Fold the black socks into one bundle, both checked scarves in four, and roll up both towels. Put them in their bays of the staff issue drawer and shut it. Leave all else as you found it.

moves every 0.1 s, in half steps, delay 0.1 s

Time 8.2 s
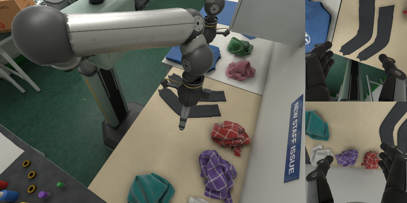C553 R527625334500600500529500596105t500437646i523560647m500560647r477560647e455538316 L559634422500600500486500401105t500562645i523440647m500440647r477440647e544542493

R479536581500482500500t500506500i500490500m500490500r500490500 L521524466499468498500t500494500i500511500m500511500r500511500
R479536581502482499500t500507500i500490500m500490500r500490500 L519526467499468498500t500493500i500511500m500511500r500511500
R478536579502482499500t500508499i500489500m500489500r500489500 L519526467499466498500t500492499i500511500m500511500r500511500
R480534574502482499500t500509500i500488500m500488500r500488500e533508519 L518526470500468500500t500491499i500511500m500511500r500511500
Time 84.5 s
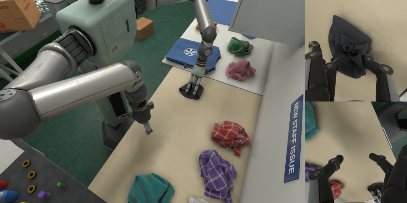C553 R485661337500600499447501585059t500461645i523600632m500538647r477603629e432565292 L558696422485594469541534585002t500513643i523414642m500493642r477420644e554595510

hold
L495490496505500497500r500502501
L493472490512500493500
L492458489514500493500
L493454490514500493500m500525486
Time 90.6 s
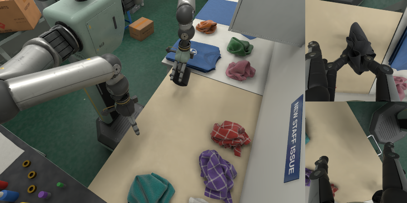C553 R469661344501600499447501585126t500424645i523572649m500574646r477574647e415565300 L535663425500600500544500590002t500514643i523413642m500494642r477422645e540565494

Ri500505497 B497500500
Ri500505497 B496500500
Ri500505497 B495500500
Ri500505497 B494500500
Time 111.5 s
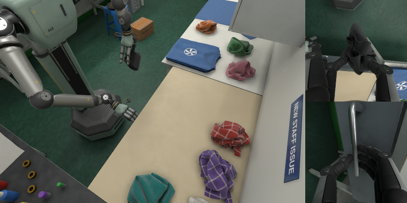C553 R466725380580542458538409481008t500486645i523511647m500511647r477511647e362649365 L459663462500600500544500590002t500514643i523413642m500494642r477422645e463565531

Rt500521488i500486494r500486494
Rt500521489
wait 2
R491498505
R488498507
R482498509
R477498512
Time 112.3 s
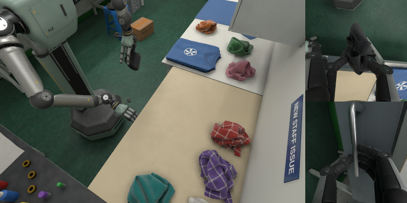C553 R466725380580542458537409481006t500487644i523510646m500510647r477510646e362649365 L459663462500600500544500590002t500514643i523413642m500494642r477422645e463564531

R470498516
R466498520
R464498521
R464500521
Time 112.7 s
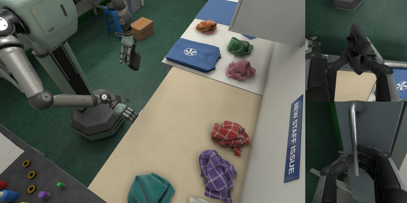C553 R464725382580542457537409481006t500487644i523511647m500511647r477510647e361649365 L459663462500600500544500590002t500514643i523413642m500494642r477422645e463564531

R462498522
R458498524e496500497
R455498526e497502499
R455500526e496504502
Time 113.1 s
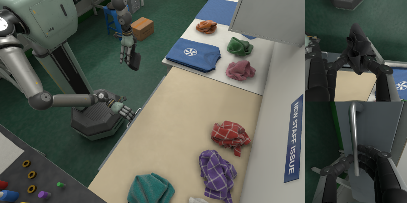C553 R458725385580542457537409481006t500487644i523511647m500511647r477511647e360650365 L459663462500600500544500590002t500514643i523413642m500494642r477422645e463564531

R451500528i500485494m500485494
R448500530
R446500531501500502500
R444500532
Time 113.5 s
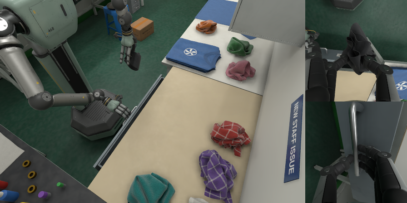C553 R451725388580542457537409481006t500487644i523511647m500511647r477511647e360651365 L459663462500600500544500590002t500514643i523413642m500494642r477422645e463564531

R443500534e473526512
R443500534e463530515
R457500525t500519490i500484493m500484492r500484493e474520511
hold
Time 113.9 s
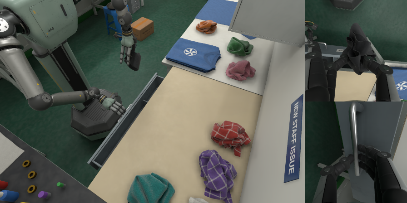C553 R442725393580542457537409481006t500487644i523511648m500511648r477511647e355655367 L459663462500600500544500590002t500514643i523413642m500494642r477422645e463564531

hold
hold
hold
hold
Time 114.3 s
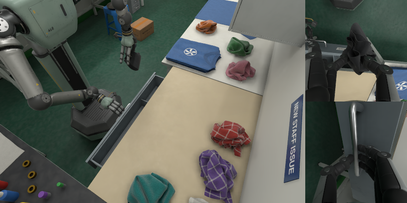C553 R440725394580542457537409481006t500487644i523511647m500511647r477511647e354656368 L459663462500600500544500590002t500514643i523413642m500494642r477422645e463564531

hold
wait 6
R475500518e482512505
R463502524e467522511
R454502529501498502500t500520489i500485493m500486493r500486493e459526512
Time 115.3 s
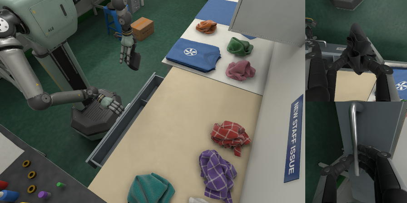C553 R440725394580542457537409481006t500487644i523511648m500511647r477511647e353656368 L459663462500600500544500590002t500514643i523413642m500494642r477422645e463564531

R452502530e457524513
R452502530e458524515
R454502529e458522515
R454502529e455522517
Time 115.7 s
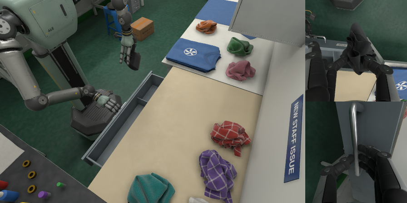C553 R433725398580542457537409481006t500488643i523512648m500512647r477512647e345661371 L459663462500600500544500590002t500514643i523413642m500494642r477422645e463564531

R454502529e455520517
R452502530e451520519
R452502530e449520520
R454502529e449516520
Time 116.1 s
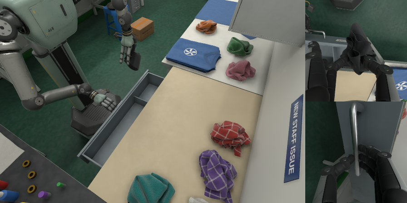C553 R426725401580542457537409480006t500489643i523512648m500512648r477512647e336665374 L459663462500600500544500590002t500514643i523413642m500494642r477422645e463565531

R454502529e449514520
R454502529501498502500t500518491m500484493r500484493e452512521
R452502530e452512521
R453502531e453510522
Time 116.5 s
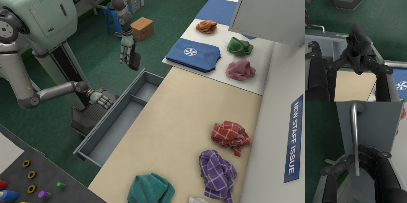C553 R419725405580542457537409480006t500489643i523512648m500512648r477512647e326668378 L459663462500600500544500590002t500514643i523413642m500494642r477422645e463564531

R455502530e451508523
R455502530e450508524
R456502528500498500500e455506522
R466502522e469502514
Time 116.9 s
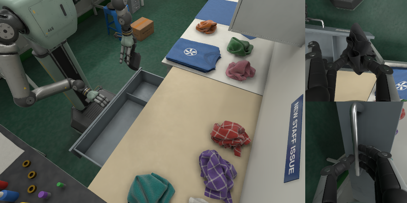C553 R412725408580542456537409480006t500489643i523513648m500512648r477512647e317670383 L459663462500600500544500590002t500514643i523413642m500494642r477422645e463565531

hold
R487502514501498502500
hold
hold
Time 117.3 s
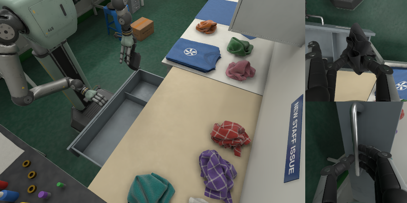C553 R410725410580541457537409480006t500489643i523513648m500512648r477512647e313670385 L459663462500600500544500590002t500514643i523413642m500494642r477422645e463564531

hold
L516512478495500503500
L533526455489500506500
L538534448487500505500
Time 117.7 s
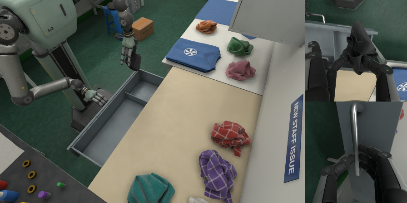C553 R410725410580541457537409480006t500489643i523513648m500512648r477512647e313670385 L461665459498600497544503590002t500514643i523413642m500494642r477422645e464566530

L537536451487500505500
L530538459487500505500
L526540464487500505500
L524542469487500505500
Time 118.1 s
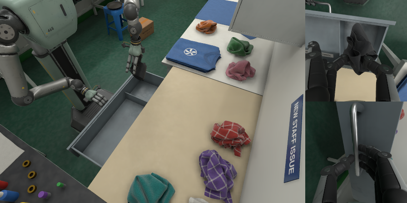C553 R410725410580542457537409480006t500489643i523513648m500512648r477512647e313670385 L469674448494599488543514589002t500514643i523413642m500494642r477422645e466573526

L521544475487500505500e505532493
L515550481487500505500
L512556485488500504500
L512562489488498504500
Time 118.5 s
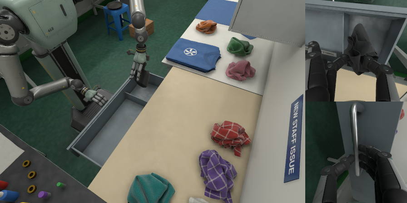C553 R410725410580542457537409480006t500489643i523513648m500512648r477512647e313671385 L474685442489597479543523587002t500513643i523413642m500493643r477422645e467581524

L511562490488498504500
L508560494487500505500
L503554496488500504500
L500546500493500504500e499530494
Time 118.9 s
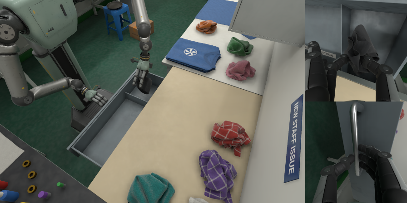C553 R410725410580542457537409480006t500489643i523513648m500512648r477512647e313671385 L476699439486595471541532585002t500513643i523413642m500493643r477422645e468592524

L498540501
L498536501
L497532504
L500528504
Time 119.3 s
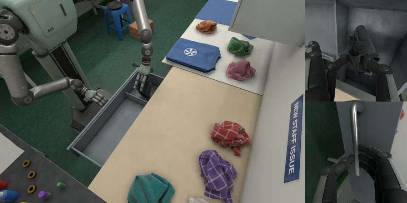C553 R410725410580542457537409480006t500489643i523513648m500512648r477512647e313670385 L476708439484594469541534585002t500513643i523413642m500493643r477422645e467598523

L499524507
L500514504
hold
hold
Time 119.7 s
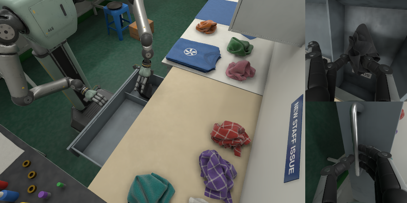C553 R410725410580542457537409480006t500489643i523513648m500512648r477512647e313670385 L477712440485594469541534585002t500513643i523413642m500493643r477422645e467601522

L496496502
hold
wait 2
L498508501
L498518501
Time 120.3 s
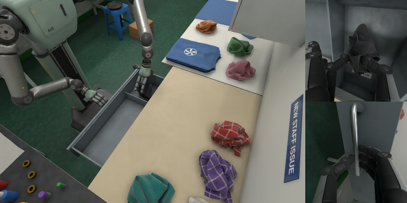C553 R410725410580542457537409480006t500489643i523513648m500512648r477512647e313670385 L477712440485594469541534585002t500513643i523413642m500493643r477422645e467601522

L497522504
L500520504
L500520504
L498520505
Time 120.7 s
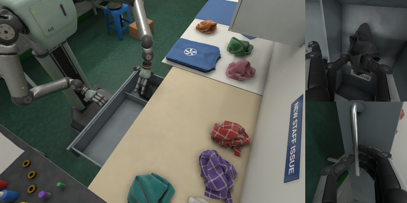C553 R410725410580542457537409480006t500489643i523513648m500512648r477512647e313670385 L477717440485594469541535584002t500513643i523413642m500493643r477422645e467604521

L501520506
L505518509
L507518514
L509518518
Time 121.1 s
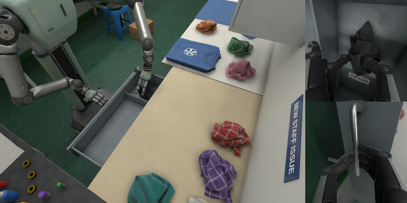C553 R410725410580542457537409480006t500489643i523513648m500512648r477512647e313670385 L478722441485594469541535584002t500513643i523413642m500493643r477422645e466607520

L508518516
L507516514
L504516512
L506516511
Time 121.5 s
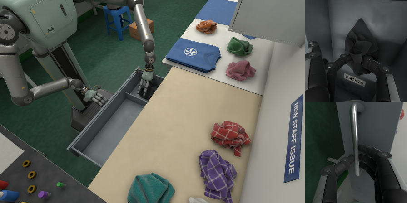C553 R410725410580542457537409480006t500489643i523513648m500512648r477512647e313670385 L480726444485594469541534584002t500513643i523413642m500493643r477422645e466609521

L505516509e499506489
L502514508
L503512505
L500512504
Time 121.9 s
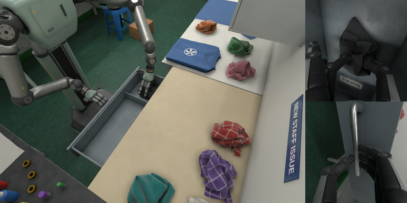C553 R409725410580542457537409480006t500489643i523513648m500512648r477512647e313671385 L481730446485594469541534584002t500513643i523413642m500493643r477422645e465611520

L499508503
hold
hold
hold
L497498499502500499500
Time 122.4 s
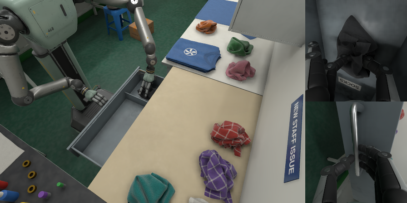C553 R409725410580542457537409480006t500489643i523513648m500512648r477512647e313671385 L482732446485594469541535584002t500513643i523413642m500493643r477422645e465612519

L497500499504500498500t500486493i500496497m500519490r500496498
L496500497505500497500t500503500m500498500r500487493
L495500498505500497500t500520502i500489492m500477504r500478486
L496498497504500498500t500524502m500471504r500481487
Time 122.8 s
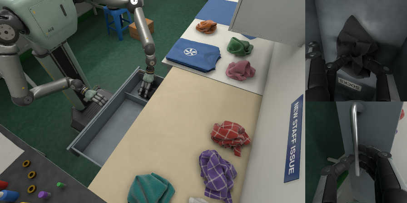C553 R409725410580542457537409480006t500489643i523513648m500512648r477512647e313671385 L481732446486595472541532585006t500515643i523413641m500492643r477415642e465612517

L496498497504500498500t500523501m500469503
L497500499504500495500t500519500i500496497m500477500r500494495
L496502500t500515500i500496497m500493500
L496502502504500498500t500512500i500496496m500502500r500498498
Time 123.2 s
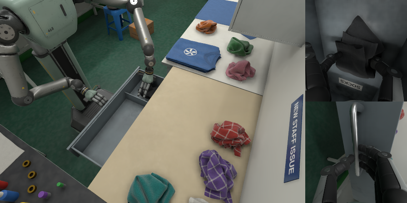C553 R409725410580541457537409480006t500489643i523513648m500512648r477512647e313671385 L481732445488596474542528586058t500535644i523403634m500459647r477399630e465612515

L499502503504500500500t500499501i500495495m500506500
L499504503504500498500t500489499i500498498m500514498r500504503
L498502501504500498500t500481497i500501500m500522495r500506505
L496500500504500498500t500482497i500504503m500520495r500506505
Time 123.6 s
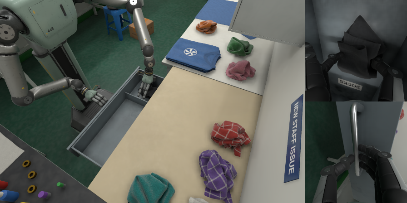C553 R409725410580541457537409480006t500489643i523513648m500512648r477512647e313671385 L481732445489597478542525587047t500533644i523403634m500469646r477400631e465611513

L497500499504500498500t500488499i500505503m500511498r500506505
L497498499504500498500i500503502m500502501r500506505
L498496501504500498500t500497501m500498502r500507505
L498490501504500498500i500497498m500497502r500507504
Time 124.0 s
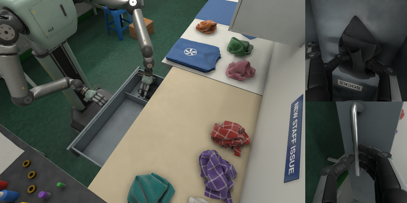C553 R409725410580542457537409480006t500489643i523513648m500512648r477512647e313671385 L481732445490598481543522588020t500520642i523412641m500482644r477407637e465611511

L498484501t500499502i500495496r500503502
L498474501502500499500t500500501i500493495m500498501r500501500
L498466501i500492494m500498501r500497498
L498458501502500499500t500500501i500491493r500495497
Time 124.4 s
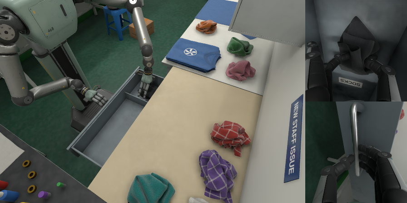C553 R409725410580542457537409480006t500489643i523512648m500512648r477512647e313671385 L481729445491598483543520588022t500519644i523411640m500479645r477412640e465609511

L498450501t500508501i500488491m500496501r500487491
L498446501502500499500t500511501m500493501r500488491
L496452502504500498500t500513501m500490501
L498468501t500513500i500494495m500489500
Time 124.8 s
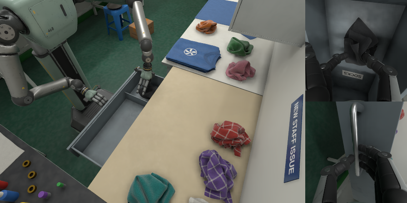C553 R409725410580541457537409480006t500489643i523513648m500512648r477512647e313671385 L481718445492598484543518589034t500526645i523402633m500474646r477399631e466603514

Rt500519490 L499488503m500492500
hold
Li500499499
hold
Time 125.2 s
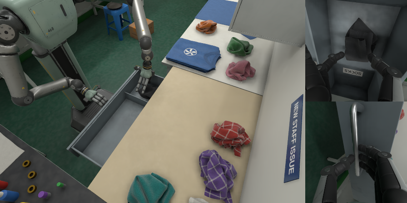C553 R409725410580542457537409480006t500489643i523513648m500512648r477512647e313671385 L481716445492599485543517589053t500536645i523397629m500465646r477398630e467600514

hold
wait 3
L496458502502500499500t500498500m500502500e504472498
L495420503505500497500t500495500m500505500e504444503
L494406505506500495500e502438508
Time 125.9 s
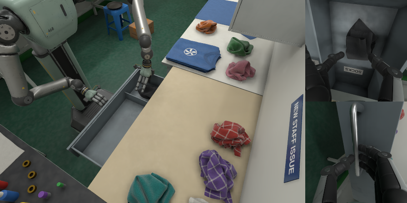C553 R409725410580542457537409480006t500489643i523513648m500512648r477512647e313671385 L481710445493599486543516589053t500536645i523397629m500466646r477398630e467598514

L492410506507500496500t500495500m500505500e501442506
L492418511508500498500t500497500e498448505
L492424511508500498500t500491498i500503503m500513497r500502502e496450502
L492428515505506497500t500497500i500501500m500502500r500500499e496456509
